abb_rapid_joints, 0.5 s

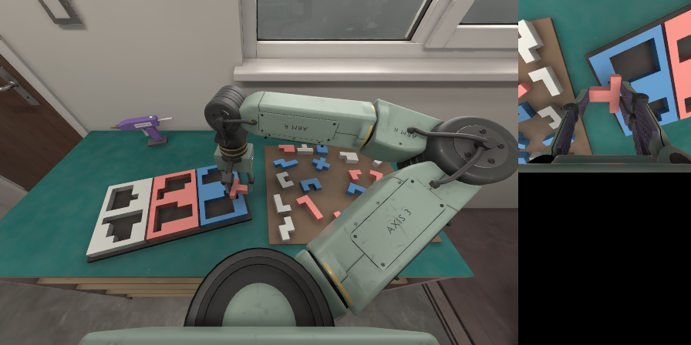R joints 62 108 -72 135 -65 89 -96, 534 58 96, 0 0 -100, 14 99 0, 49. Torso joints 592. Base. Head 0 50. Camera 233 0 517, 64 0 -77, 0 -100 0
MoveAbsJ [61.8,108.0,-72.1,135.2,-64.9,89.4,-95.8], vmax, fine, tool0;
g_MoveTo 49.4;
Set_torso [591.8];
Set_base [0.0,0.0,0.0];
Set_head [0.0,50.1];

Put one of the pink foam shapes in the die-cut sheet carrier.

MoveAbsJ [33.6,109.0,-74.4,132.2,-65.7,88.0,-86.6], vmax, fine, tool0;
g_MoveTo 48.9;
Set_base [-0.2,-0.2,0.0];
Set_head [0.2,50.0];
